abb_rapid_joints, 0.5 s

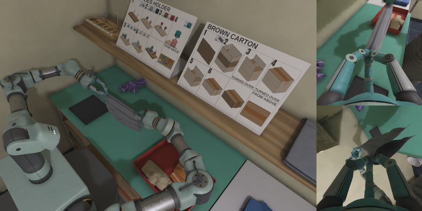R joints 95 28 -96 98 -54 31 7, 515 100 242, 4 91 -41, -87 -17 -46, 0, tips 0 -4 148, 9 7 148, -6 4 148. L joints 110 82 -112 93 -50 69 -151, 488 366 228, 36 -79 -50, -68 -59 44, 0, tips 0 5 147, 6 -2 148, -7 -8 148. Torso joints 294. Base. Camera 47 -437 1043, 53 46 -71, 70 -71 6
T_ROB_R: MoveAbsJ [94.8,28.5,-96.5,97.9,-54.0,30.5,6.8], vmax, fine, tool0;
T_ROB_R: g_MoveTo 0.0;
T_ROB_R: Set_thumb [0.0,-3.8,147.6];
T_ROB_R: Set_index [9.4,7.1,148.4];
T_ROB_R: Set_middle [-6.0,4.3,148.1];
T_ROB_L: MoveAbsJ [110.1,81.6,-111.7,93.2,-50.3,68.6,-150.8], vmax, fine, tool0;
T_ROB_L: g_MoveTo 0.0;
T_ROB_L: Set_thumb [0.0,5.4,147.1];
T_ROB_L: Set_index [5.6,-2.5,147.8];
T_ROB_L: Set_middle [-6.7,-8.1,148.5];
Set_torso [294.3];
Set_base [0.0,0.0,0.0];

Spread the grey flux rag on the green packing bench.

T_ROB_R: MoveAbsJ [87.6,27.2,-95.9,94.3,-55.0,30.0,1.0], vmax, fine, tool0;
T_ROB_R: g_MoveTo 41.4;
T_ROB_R: Set_thumb [0.0,25.3,126.9];
T_ROB_R: Set_index [-26.4,-15.3,116.4];
T_ROB_R: Set_middle [26.7,-15.2,116.4];
T_ROB_L: MoveAbsJ [104.0,80.5,-112.2,91.6,-46.2,64.8,-156.3], vmax, fine, tool0;
T_ROB_L: g_MoveTo 42.0;
T_ROB_L: Set_thumb [0.0,-22.5,127.1];
T_ROB_L: Set_index [-28.2,16.5,116.0];
T_ROB_L: Set_middle [27.5,16.3,116.4];
